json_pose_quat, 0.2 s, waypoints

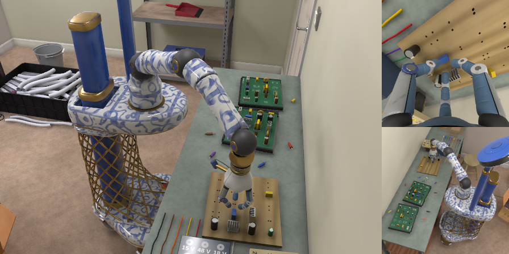R 500 -428 78, -1 0 -100, 83 56 -1, 26, tips 0 -21 146, 18 11 146, -18 10 146. Base. Camera 517 -1171 940, -17 78 -61, 98 22 0
{"arm": {"position": [0.500, -0.428, 0.078], "rotation": [0.006, -0.467, -0.884, 0.004], "gripper": 0.026, "thumb": [0.000, -0.021, 0.146], "index": [0.018, 0.011, 0.146], "middle": [-0.018, 0.010, 0.146]}, "base": [0.000, 0.000, 0.000]}

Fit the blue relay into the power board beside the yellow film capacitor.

{"arm": {"position": [0.501, -0.429, 0.073], "rotation": [0.002, -0.467, -0.884, 0.001], "gripper": 0.025, "index": [0.018, 0.010, 0.146]}}
